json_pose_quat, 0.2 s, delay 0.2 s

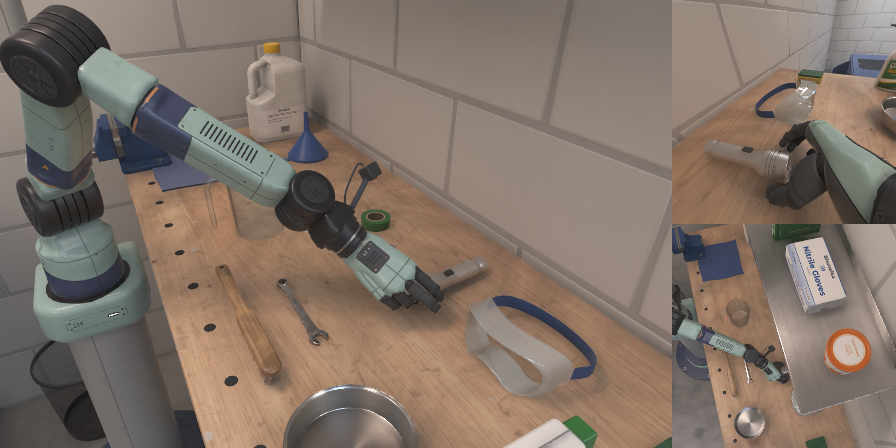R 500 502 28, -7 61 -79, 99 12 0, 60, tips 15 10 124, 24 84 125, 6 85 125, -10 40 66, -21 39 59. Camera 1003 112 518, -78 38 -51, 45 89 -2
{"arm": {"position": [0.500, 0.502, 0.028], "rotation": [0.243, -0.628, -0.707, -0.216], "gripper": 0.060, "thumb": [0.015, 0.010, 0.124], "index": [0.024, 0.084, 0.125], "middle": [0.006, 0.085, 0.125], "ring": [-0.010, 0.040, 0.066], "little": [-0.021, 0.039, 0.059]}}

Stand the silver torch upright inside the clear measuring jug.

{"arm": {"gripper": 0.048, "thumb": [0.015, 0.015, 0.124], "index": [0.024, 0.078, 0.125], "middle": [0.006, 0.079, 0.125]}}
